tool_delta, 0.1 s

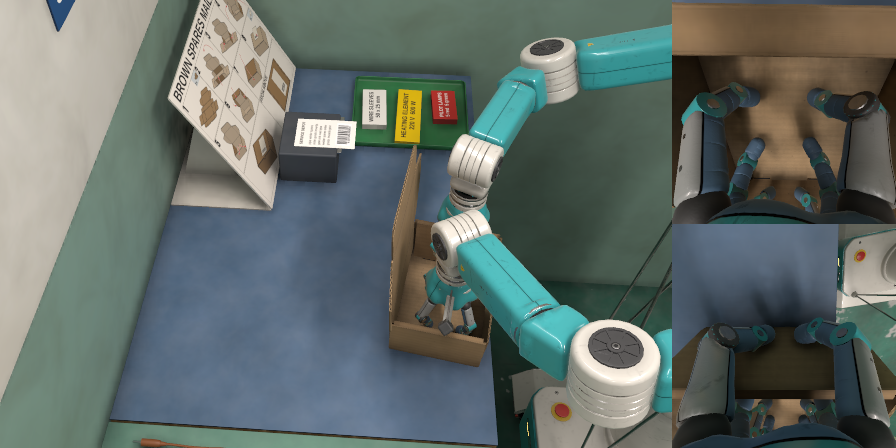R 212 1013 788, -1 100 -1, 51 -1 -86, 33, tips 0 -20 122, 21 0 120, 0 26 122, -26 0 122. L 184 1024 663, 2 100 7, -85 6 -53, 58, tips 0 36 123, 36 0 123, 0 -36 123, -36 0 124. Base. Camera 1821, 0 77 64, 100 0 0

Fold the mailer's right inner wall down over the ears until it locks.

R502498501500501500470t500511495i491500496m500481492r518500493 L501500510502499500502t500502501i498500500m500501501r500500500 B500500500
